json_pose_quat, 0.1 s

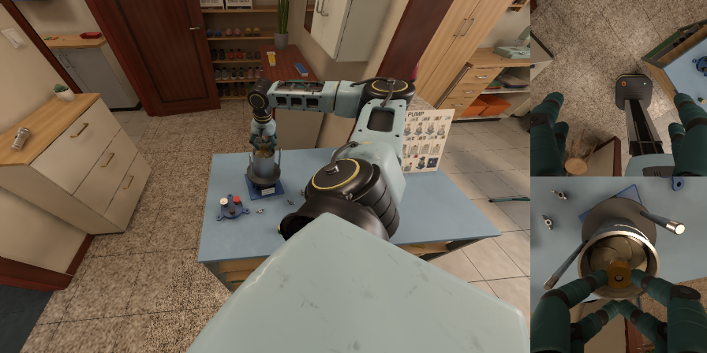R 401 -526 234, 6 -16 -99, 92 39 0, 19, tips 18 -17 131, 19 18 131, -19 6 128, -19 -5 127. L 440 181 560, 0 0 -100, 0 -100 0, 112, tips 19 66 131, 19 -66 131, -19 -66 131, -19 66 131. Base. Head -57 50. Camera 95 -66 697, 35 -54 -77, -83 -55 0
{"right": {"position": [0.401, -0.526, 0.234], "rotation": [0.070, 0.548, 0.832, -0.048], "gripper": 0.019, "thumb": [0.018, -0.017, 0.131], "index": [0.019, 0.018, 0.131], "middle": [-0.019, 0.006, 0.128], "ring": [-0.019, -0.005, 0.127]}, "left": {"position": [0.440, 0.181, 0.560], "rotation": [0.001, -1.000, 0.000, 0.001], "gripper": 0.112, "thumb": [0.019, 0.066, 0.131], "index": [0.019, -0.066, 0.131], "middle": [-0.019, -0.066, 0.131], "ring": [-0.019, 0.066, 0.131]}, "base": [0.000, 0.000, 0.000], "head": [-0.988, 0.870]}

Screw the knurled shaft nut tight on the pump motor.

{"right": {"position": [0.390, -0.527, 0.234], "rotation": [0.052, 0.805, 0.587, -0.071], "gripper": 0.004, "thumb": [0.018, -0.002, 0.125], "index": [0.019, -0.005, 0.121], "middle": [-0.019, -0.004, 0.123], "ring": [-0.019, 0.005, 0.123]}}
